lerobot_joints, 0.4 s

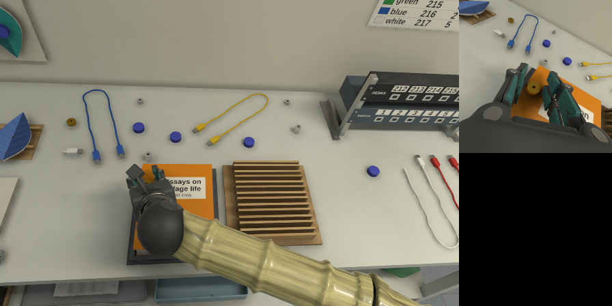R joints 75 20 83 126 26 57 63, 537 261 887, 41 69 -60, 86 -51 0, 40. Torso joints 638. Camera 306 -67 1522, 53 29 -80, 60 -79 11
{"j1.pos": 74.9, "j2.pos": 20.0, "j3.pos": 82.6, "j4.pos": 126.2, "j5.pos": 25.5, "j6.pos": 56.6, "j7.pos": 63.0, "grip.pos": 35, "t1.pos": 637.9}

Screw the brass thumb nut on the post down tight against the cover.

{"j1.pos": 77.7, "j2.pos": 18.5, "j3.pos": 82.1, "j4.pos": 125.1, "j5.pos": 32.2, "j6.pos": 58.2, "j7.pos": 61.7, "grip.pos": 35, "t1.pos": 638.1}
